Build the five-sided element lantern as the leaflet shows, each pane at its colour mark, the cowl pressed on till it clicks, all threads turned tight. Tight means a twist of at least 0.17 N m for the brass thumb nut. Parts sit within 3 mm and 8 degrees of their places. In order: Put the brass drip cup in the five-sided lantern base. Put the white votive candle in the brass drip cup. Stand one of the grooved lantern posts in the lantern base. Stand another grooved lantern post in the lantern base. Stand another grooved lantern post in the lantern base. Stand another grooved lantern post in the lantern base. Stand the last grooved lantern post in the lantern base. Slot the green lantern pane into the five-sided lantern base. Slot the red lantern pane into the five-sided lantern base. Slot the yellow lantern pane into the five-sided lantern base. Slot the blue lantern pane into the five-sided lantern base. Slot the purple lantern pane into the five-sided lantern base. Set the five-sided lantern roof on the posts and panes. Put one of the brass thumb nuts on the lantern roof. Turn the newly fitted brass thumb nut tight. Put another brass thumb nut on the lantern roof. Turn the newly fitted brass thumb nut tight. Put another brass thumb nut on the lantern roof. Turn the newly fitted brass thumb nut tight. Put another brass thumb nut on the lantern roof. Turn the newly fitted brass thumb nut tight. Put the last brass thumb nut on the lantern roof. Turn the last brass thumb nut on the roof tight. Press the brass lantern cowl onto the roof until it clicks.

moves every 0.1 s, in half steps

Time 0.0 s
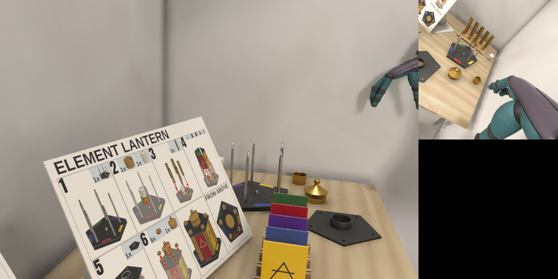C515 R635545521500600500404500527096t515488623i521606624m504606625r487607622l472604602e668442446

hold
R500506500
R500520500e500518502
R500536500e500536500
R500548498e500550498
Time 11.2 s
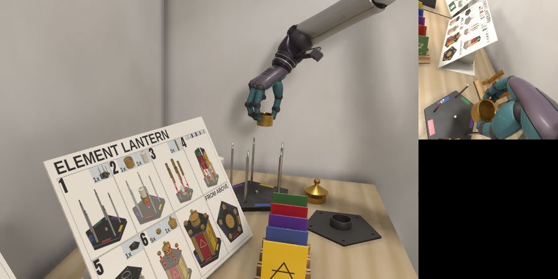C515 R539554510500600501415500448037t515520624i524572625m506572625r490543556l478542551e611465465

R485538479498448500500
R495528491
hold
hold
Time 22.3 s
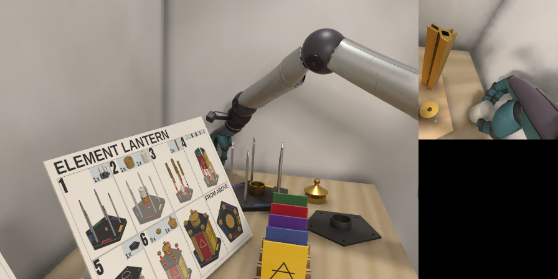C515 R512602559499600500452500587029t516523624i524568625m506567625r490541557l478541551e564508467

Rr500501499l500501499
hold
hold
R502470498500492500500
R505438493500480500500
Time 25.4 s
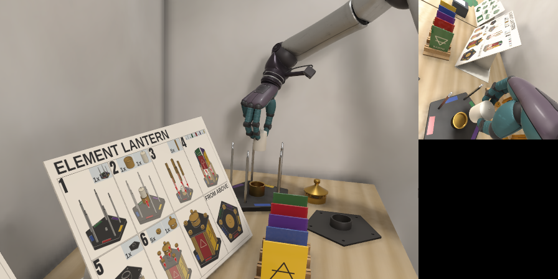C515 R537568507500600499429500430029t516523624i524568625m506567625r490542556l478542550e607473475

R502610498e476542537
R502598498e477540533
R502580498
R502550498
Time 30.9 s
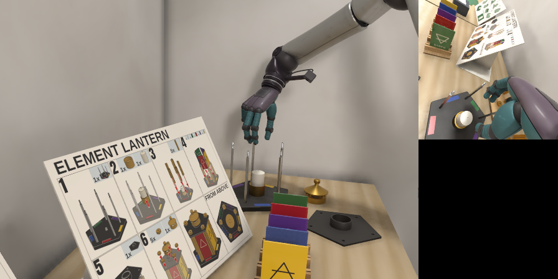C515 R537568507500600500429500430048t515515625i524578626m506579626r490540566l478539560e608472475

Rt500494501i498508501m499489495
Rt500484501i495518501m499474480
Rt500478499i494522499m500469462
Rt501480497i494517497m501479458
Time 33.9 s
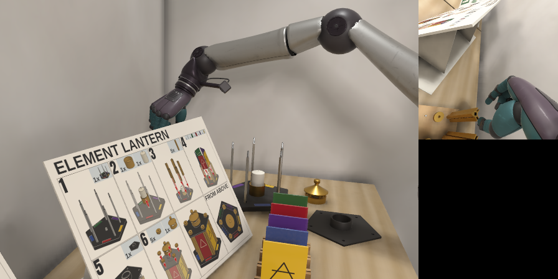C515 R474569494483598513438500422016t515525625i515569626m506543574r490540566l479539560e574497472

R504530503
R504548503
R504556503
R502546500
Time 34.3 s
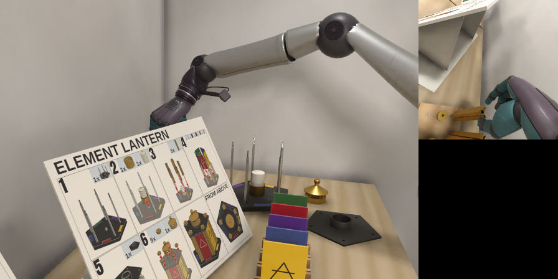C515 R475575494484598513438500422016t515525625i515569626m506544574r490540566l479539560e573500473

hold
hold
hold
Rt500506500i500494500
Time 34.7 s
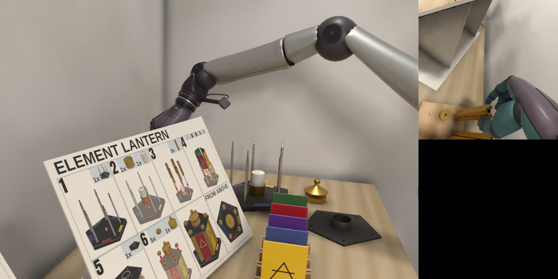C515 R475580494483598513438500422016t515525625i515569626m506544574r490540566l479539560e572501474

hold
Rt500506500i500494500
Rt500505500i501494500
Rt500506498i501492498
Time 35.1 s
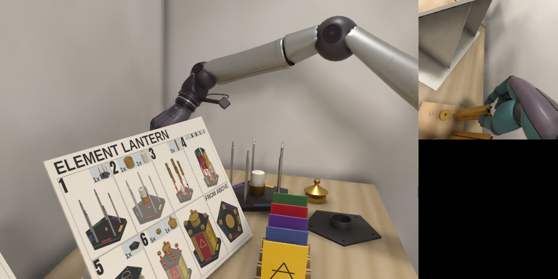C515 R474579494483598513438500422008t515531625i516563626m506544574r490540566l479539560e572501474

Rt501517494i503482493m500500497r500500497l500500498
Rt503528488i505472487
Rt503531487i505472487m500500497r500500497l501500497
Ri505472487m500500497r500500497
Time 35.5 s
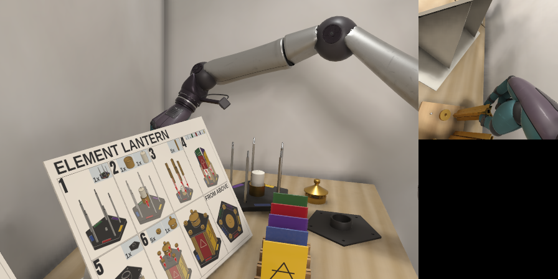C515 R475580494483598513438500422005t515532624i516561625m506544571r490540563l479539557e572501474

Rm500500497l501501498
Rt504530487m500500497r500500497l501500498
Rm500500497l500500498
Rm500500497r500501497l500500498
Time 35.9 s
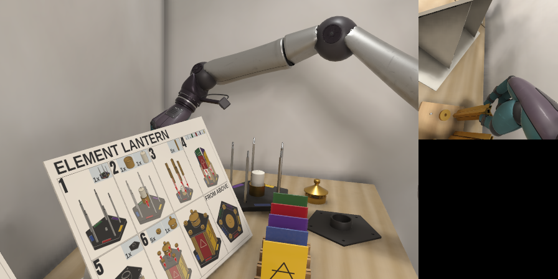C515 R474580494483598513438499422005t515532624i516561625m506544568r490540560l479540555e572501474

hold
Rm500500497r500501497l500501498
hold
hold
R502496500t505530487m500501498r500501499l500501499
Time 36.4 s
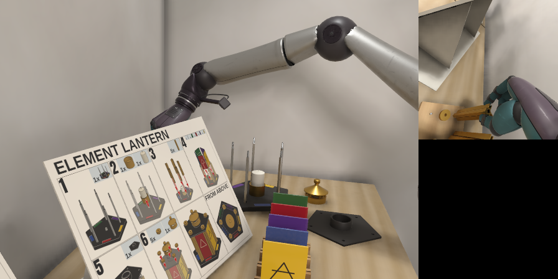C515 R474580494483598513438499422005t515532624i516561625m506544564r490541557l478541552e572501474

hold
hold
hold
R502470498
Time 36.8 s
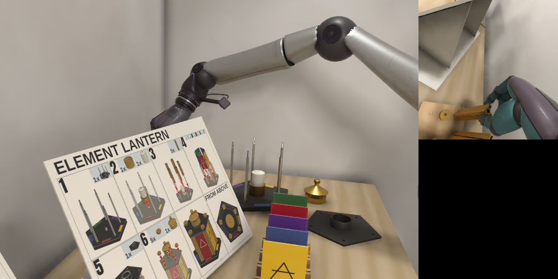C515 R474580495483598513438499422006t516532624i517561625m506545562r490542556l478542551e572501474

R502444498
R502422498500508500500
R504418499500520498500
R502410498500546498500
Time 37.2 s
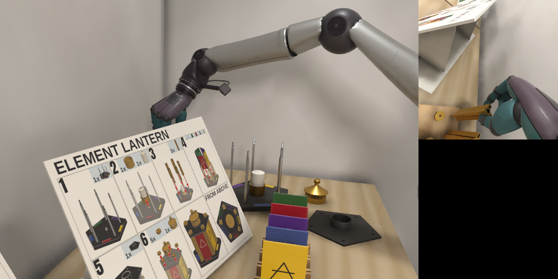C515 R475569495484598513434500424006t516532624i517561625m506545562r490542556l478542551e574496472

R501404496500572500500
R501398496500590500500
R502398498502598500500e515414391
R503404507502600500500e502434383
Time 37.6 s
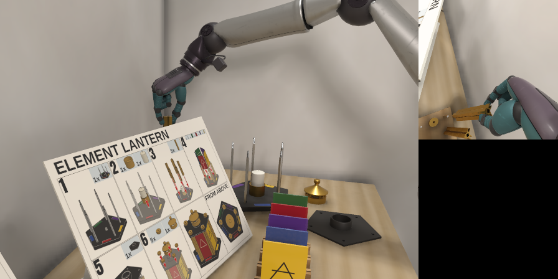C515 R475553495493598519407501463006t516532624i517561625m506545562r490542556l478542551e579480459

R508412515502602502500e490456383
R513426530502602502500e480480394
R522440542502602500500e468502406
R528458555502600500500e458520422
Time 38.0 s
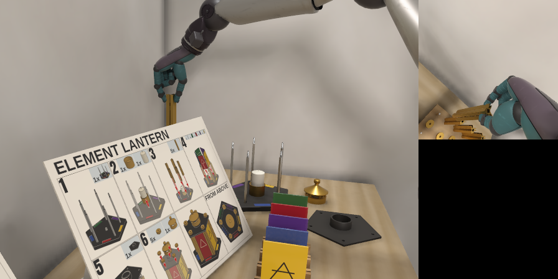C515 R477540499505598519403500523006t516532624i517561625m506545562r490542556l478542551e577474440

R536474566502600500500
R543488574502602500500
R551498577502602498500
R560504568502602498500
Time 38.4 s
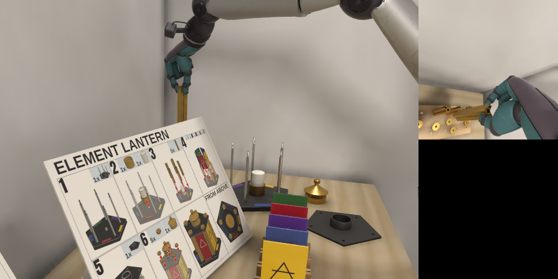C515 R484537511514598513433500574006t516532624i517561625m506545562r490542556l478542551e569481433

R566508555500602498500
R575508538500602498500
R581510523501602496500
R590510504501602496500
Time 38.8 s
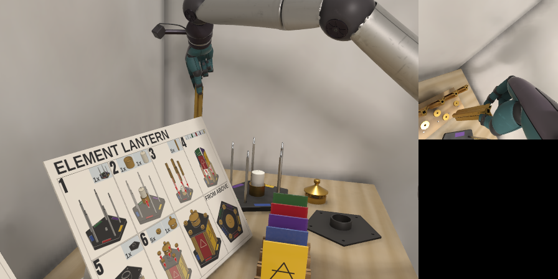C515 R496538518519598502488500599006t516532624i517561625m506545562r490542556l478542551e562490434

R595510491501600496500
R598508479498598498500
R595508477498594498500
R583508477498580498500
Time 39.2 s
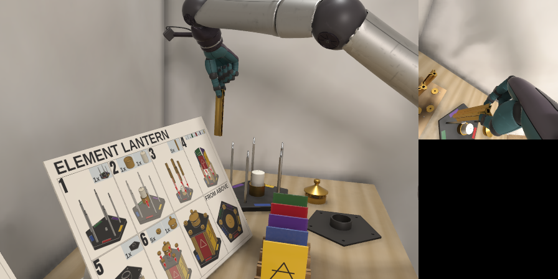C515 R512539515517598491545500589006t516532624i517561625m506545562r490542556l478542551e560494435

R566506482499562496500
R542504489498538498500
hold
R509500497498506498500
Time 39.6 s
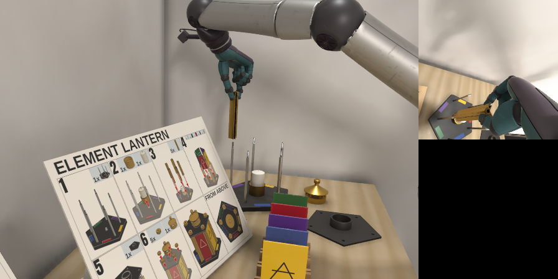C515 R520540513514598487568500573006t516532624i517561625m506545562r490542556l478542551e560494436

hold
hold
R502498498498500500500
hold
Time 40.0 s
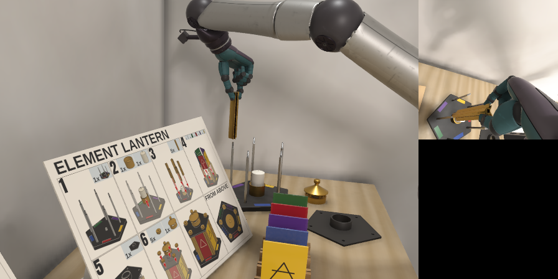C515 R520540513515598486568500573006t516532624i517561625m506545562r490542556l478542551e559495437

hold
R504500499
R505504497
R505506497502502500500
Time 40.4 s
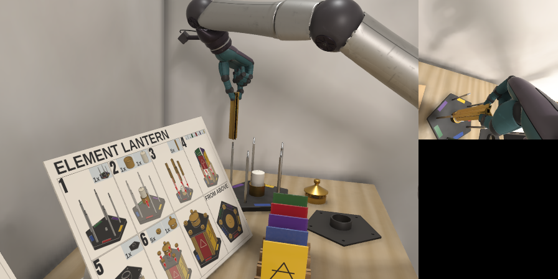C515 R520541513515598486568500573006t516532624i517561625m506545562r490542556l478542551e560494437

R505506495
R505506497t505530487r499501499
R505506497
R504506499
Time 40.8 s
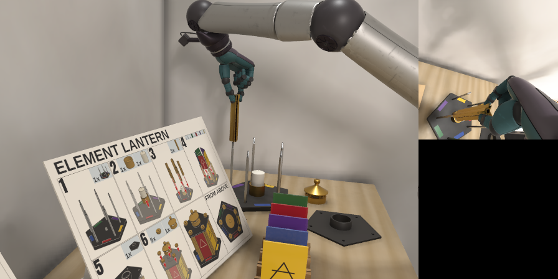C515 R520542512515598486569499572006t517532624i517561625m506545562r490543556l478542551e559494435

R504508499
R502508500
R502510500
R502512500
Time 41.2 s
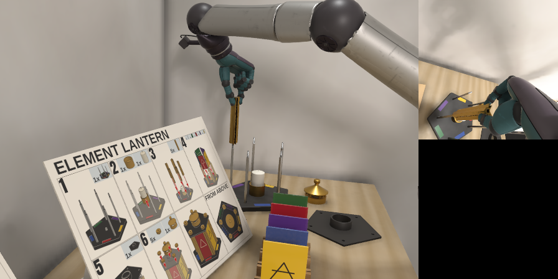C515 R520544512515598486569499572006t517532624i517561625m506545562r489543556l478542551e559495435

R502512500
R502512500
R502512500e492514499
R502512498
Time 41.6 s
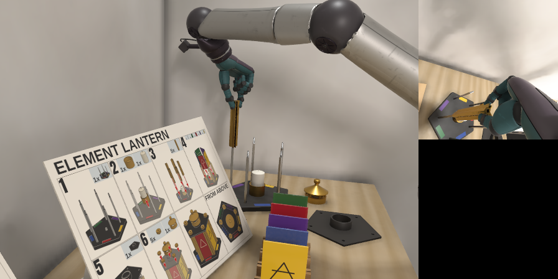C515 R520546512515598486569500572006t517532624i517561625m506545562r489543556l478542551e559496434

R502512498
R504510501
R504510501
R502508500
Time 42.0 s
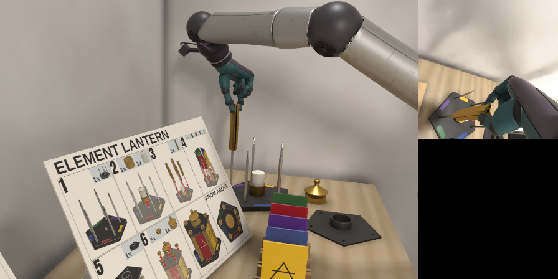C515 R520549512515598486569499572006t517532624i517561625m506545562r489543556l478542551e558497434

R502504500
hold
hold
hold
hold
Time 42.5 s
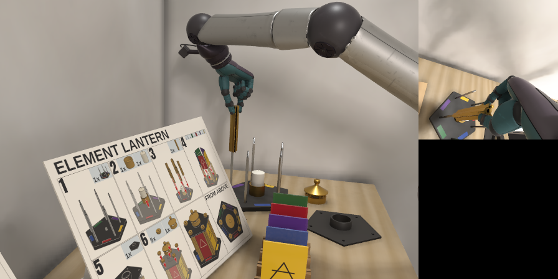C515 R520550512515598486569500572006t517532624i517561625m506545562r489543556l478542551e558497434

R502524500
R502550500500498500500
R502572498500496500500
R502576498500494500500
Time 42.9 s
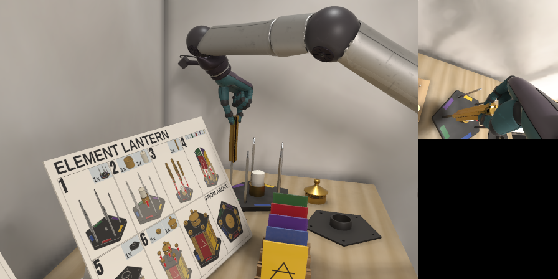C515 R520559512515598486568499573006t517532624i517561625m506545562r489543556l478542551e557499433

R502578498
R502578500500496500500
R502578500500496500500
R502572500500496500500
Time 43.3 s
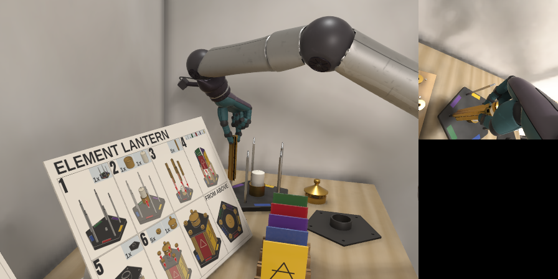C515 R520572512516598487566499575006t517532624i517561625m506545562r489543556l478542551e554503431

R502558500
R502540500
R502520500
Rt502530487
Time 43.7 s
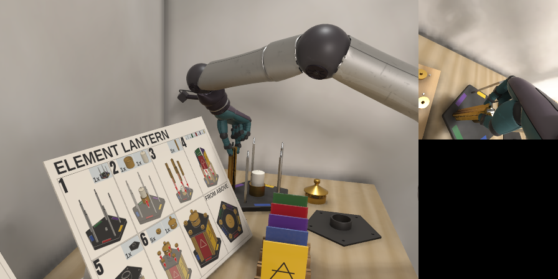C515 R520579512516598487565499576006t517532624i517561625m506545562r489543556l478542551e553507431

hold
hold
R502498500t502516495i502485495
Rt501500500i500499500
Rt501498500i500502500
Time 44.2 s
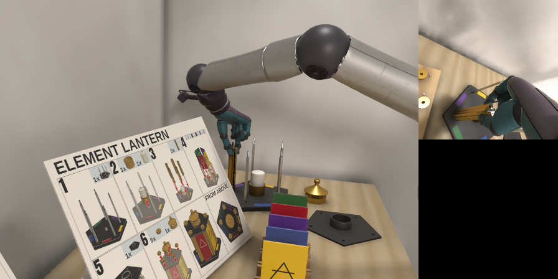C515 R520579512516598487565499576007t517531624i517562626m506545562r489543556l478542551e553507431

Rt501496500i500504500
Rt500493500i500506500m500500502r500499502l500499501
Rt499494500i499506500m500499506r500498506l500500503
Rt498497500i499503500r501498506l501498505
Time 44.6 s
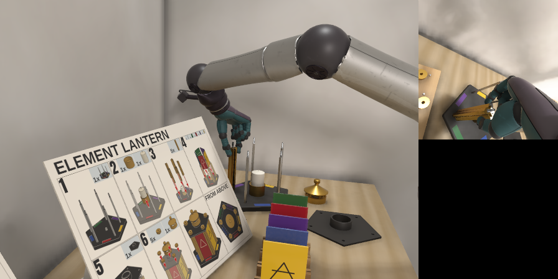C515 R520579512516598487565499576017t517525624i516568626m506544565r490541558l478541553e553507431

Rm500500506r501498504l501499503
Rt499501500m500500506r500500504l501498503
Rl501499503
Rm500500503r500500502
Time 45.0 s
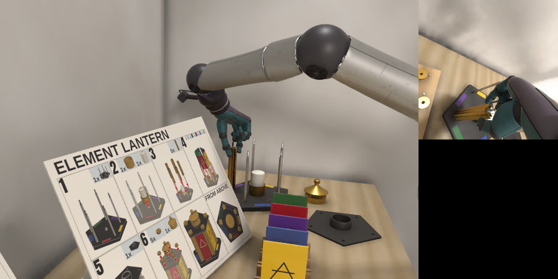C515 R520579512516598487565499576017t515525624i516569626m506544573r490540564l479539557e553507431

Rr500500502l500500502
Rm500500501
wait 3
R502500500
hold
hold
R502470500
R500440502502496502500
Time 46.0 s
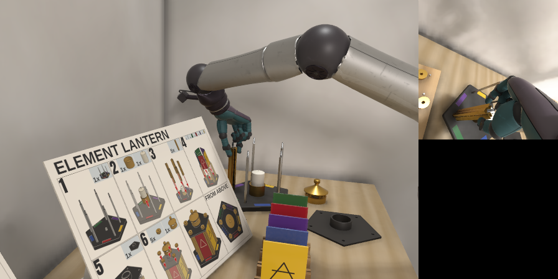C515 R520579512516598487565499576017t515525624i516569626m506544574r490540566l479539559e553507431

R490420513505484507500
R476424525508466513500
R449448551513446520500
R425474575514432529500
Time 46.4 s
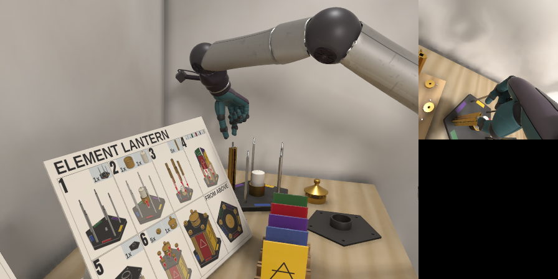C515 R517567515513599491556500583017t515525624i516569626m506544574r490540566l479539559e556499429

R410498593513426532500
R405510598511426534500
R408514597507428533500
R413514591505434533500
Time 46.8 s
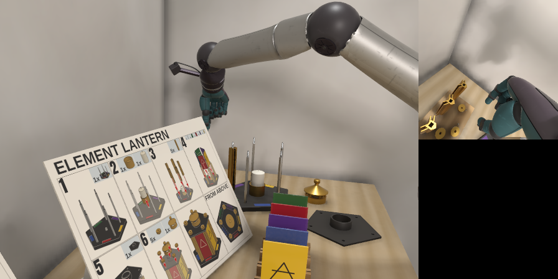C515 R501567530497600500515501599017t515525624i516569626m506544574r490540566l479539559e559497439

R429512580502444529500
R446510562500456524500
R467504539499474516500
hold
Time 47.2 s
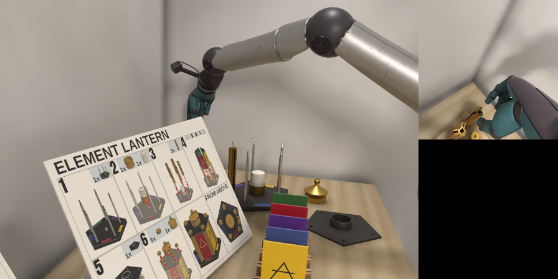C515 R488569544481598496482501598017t515525624i516569626m506544574r490540566l479539559e562498454

hold
R500500500
hold
hold
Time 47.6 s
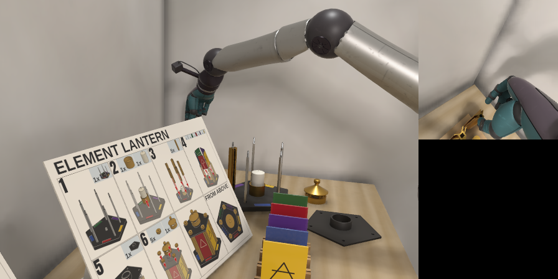C515 R487569545480598496480500598017t515525624i516569626m506544574r490540566l479539559e563499455

R502514500
R502530500500498500500
R502540500
R502538500
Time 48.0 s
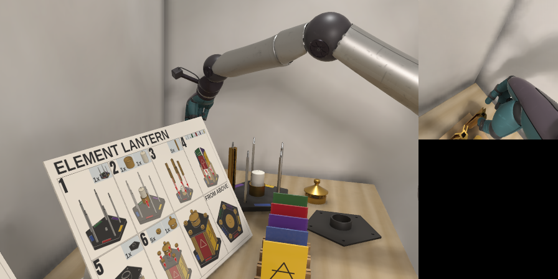C515 R487574545480598496480500598017t515525624i516569626m506544574r490540566l479539559e562500456

R504538499
R504534499
R502524498
hold
